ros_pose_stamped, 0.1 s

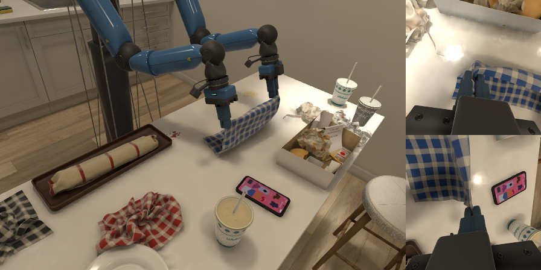R 666 -63 1062, 40 0 -92, 92 -1 40, 3. L 668 239 1061, 41 -1 -91, 0 -100 1, 9. Base. Camera 1043 -650 1560, -49 61 -63, 73 67 9
right_pose: {position: {x: 0.6660, y: -0.0630, z: 1.0620}, orientation: {x: 0.696, y: 0.688, z: 0.145, w: 0.145}}
right_gripper: {position: 0.0027}
left_pose: {position: {x: 0.6682, y: 0.2393, z: 1.0608}, orientation: {x: 0.978, y: 0.000, z: 0.208, w: 0.004}}
left_gripper: {position: 0.0089}
base: {forward: 0.0000, left: 0.0000, turn_left: 0.000}

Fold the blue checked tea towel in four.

right_pose: {position: {x: 0.6577, y: -0.0633, z: 1.0566}, orientation: {x: 0.698, y: 0.690, z: 0.137, w: 0.135}}
right_gripper: {position: 0.0038}
left_pose: {position: {x: 0.6559, y: 0.2385, z: 1.0559}, orientation: {x: 0.981, y: 0.000, z: 0.194, w: 0.004}}
left_gripper: {position: 0.0074}
base: {forward: 0.0000, left: 0.0002, turn_left: 0.000}
